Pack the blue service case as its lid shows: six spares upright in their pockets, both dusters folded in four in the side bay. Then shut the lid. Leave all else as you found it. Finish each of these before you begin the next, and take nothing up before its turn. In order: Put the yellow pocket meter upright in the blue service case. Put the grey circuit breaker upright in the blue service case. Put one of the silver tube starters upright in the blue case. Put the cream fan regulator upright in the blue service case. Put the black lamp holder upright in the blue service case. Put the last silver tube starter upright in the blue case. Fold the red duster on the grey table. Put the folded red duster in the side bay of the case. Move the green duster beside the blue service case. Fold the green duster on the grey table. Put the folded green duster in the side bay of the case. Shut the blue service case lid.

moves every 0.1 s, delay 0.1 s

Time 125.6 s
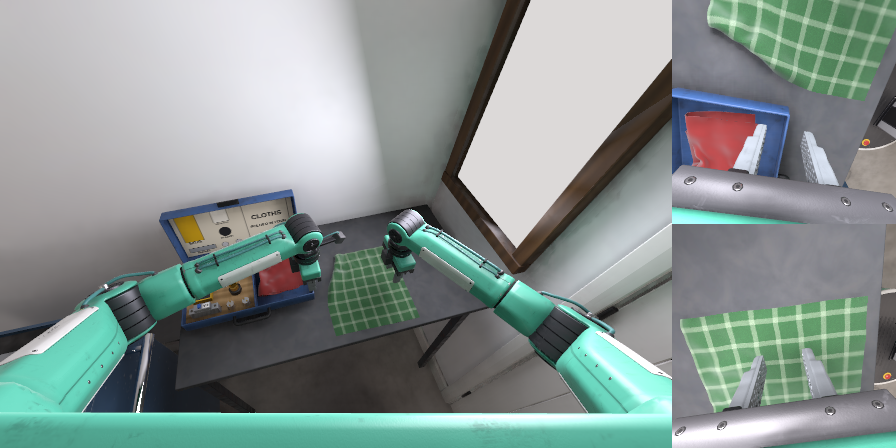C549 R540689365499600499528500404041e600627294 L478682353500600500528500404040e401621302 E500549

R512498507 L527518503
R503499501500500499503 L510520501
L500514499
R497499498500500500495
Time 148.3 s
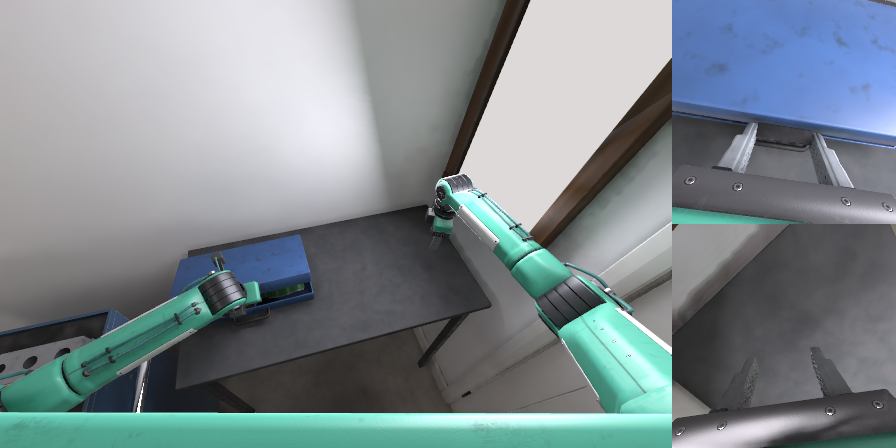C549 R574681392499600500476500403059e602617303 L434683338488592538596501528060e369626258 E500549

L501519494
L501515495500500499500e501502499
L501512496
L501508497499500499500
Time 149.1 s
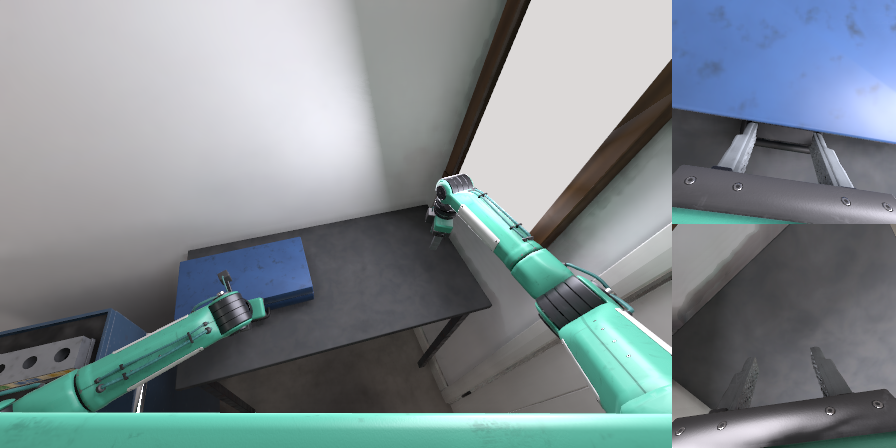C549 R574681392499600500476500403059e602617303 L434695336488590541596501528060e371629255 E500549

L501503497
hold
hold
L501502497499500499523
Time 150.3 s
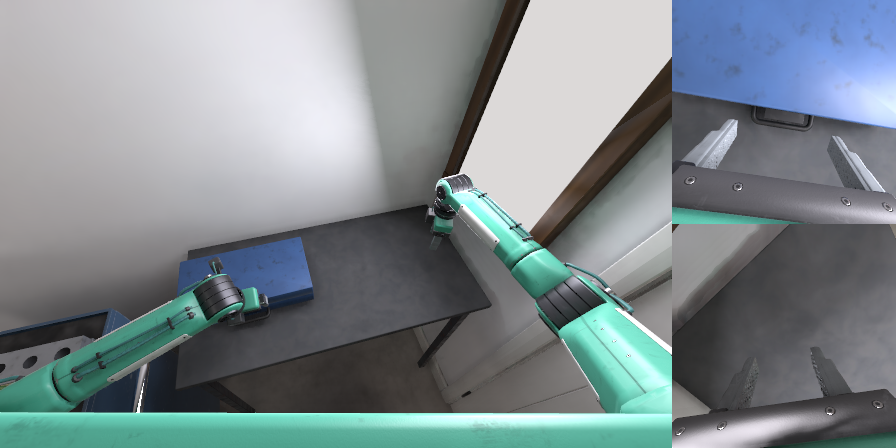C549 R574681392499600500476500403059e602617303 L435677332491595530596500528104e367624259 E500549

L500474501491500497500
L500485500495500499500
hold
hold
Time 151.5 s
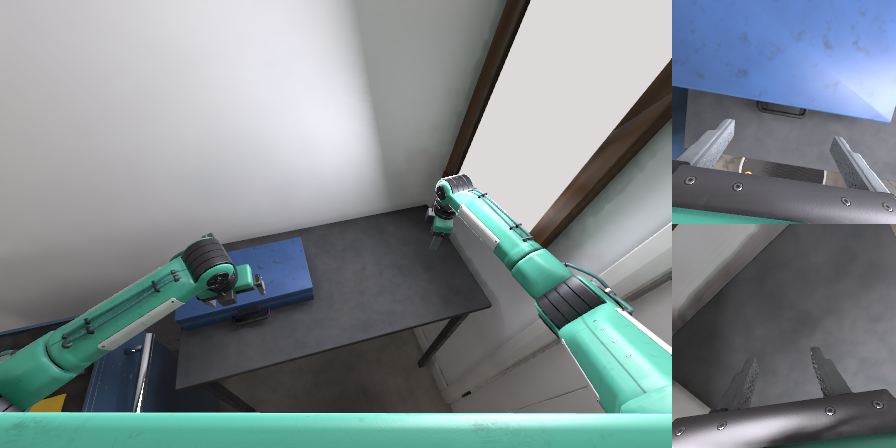C549 R574681392499600500476500403059e602617303 L435666333495598517596500528110e367621265 E500549

done
